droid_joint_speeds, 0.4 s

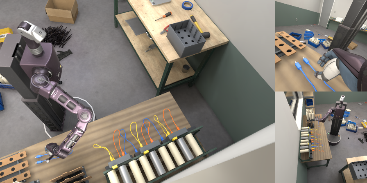R joints 68 21 125 96 68 63 -46, 66 -470 835, -34 -25 -90, -60 80 0, 21, tips 12 22 104, 20 56 105, 5 56 105, -9 34 55, -18 33 50. Torso joints 714. Base. Camera 546 -756 2232, 7 48 -87, 100 -1 8

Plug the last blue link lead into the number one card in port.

[-0.24, 0.21, 0.26, -0.07, 0.16, -0.08, -0.04, 0.73, 0.000, 0.000, 0.000, 0.000, 0.000, 0.000, 0.000, 0.000, 0.000, 0.000, 0.000, 0.000, 0.000, 0.000, 0.000, 0.000, 0.000, 0.000, 0.000]
